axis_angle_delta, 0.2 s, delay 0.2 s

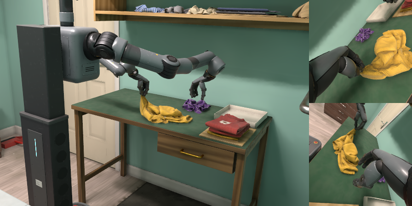R 600 -445 170, 1 0 -100, 25 97 0, 49, tips 17 14 124, 27 80 125, 6 80 125, -16 80 121. L 542 -100 136, 1 0 -100, -94 34 -1, 0, tips 16 -48 120, 24 -55 124, 6 -56 124, -13 -51 121. Base. Camera -964 -1155 637, 81 52 -29, 55 -84 3

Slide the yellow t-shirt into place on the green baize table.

right position: 0.0 0.0 0.0; gripper: 4.9; thumb: 0.0 0.0 0.0; index: 0.0 0.0 0.0; middle: 0.0 0.0 0.0; ring: 0.0 0.0 0.0
left position: 0.5 2.8 -0.1; rotation: -0.02 0.09 -1.00 2.4; thumb: 0.4 -2.0 -1.0; index: -0.1 1.5 -0.6; middle: 0.0 0.9 -0.4; ring: 0.0 0.0 0.0
base: 0.0 0.0 0.0
